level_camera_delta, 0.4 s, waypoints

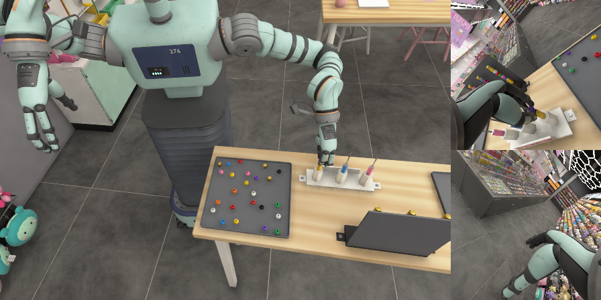R -323 341 348, 0 100 0, -3 0 -100, 81, tips 13 -10 103, 18 89 104, 3 90 105. L 218 678 485, 0 100 0, -15 0 99, 9, tips 12 -29 105, 20 -50 106, 5 -50 105. Base. Camera 1592, -7 78 62, 100 9 0

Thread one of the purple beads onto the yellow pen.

R500500500 L500503500500500500505t500503500i500497500m500497500
